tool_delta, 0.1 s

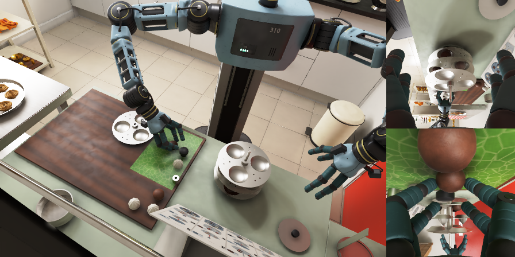R -1 732 552, 63 71 -32, 45 0 89, 32, tips 18 -24 131, 19 24 131, -19 23 131, -19 -23 131. L 403 586 363, -35 93 14, -37 0 -93, 112, tips 19 66 131, 19 -66 131, -19 -66 131, -19 66 131. Base. Camera 776, 7 76 65, 100 -9 0

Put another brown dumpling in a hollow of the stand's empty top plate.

R501500500500500500486t500500500i500498499m500497500r500503500 L500500500 B500500500
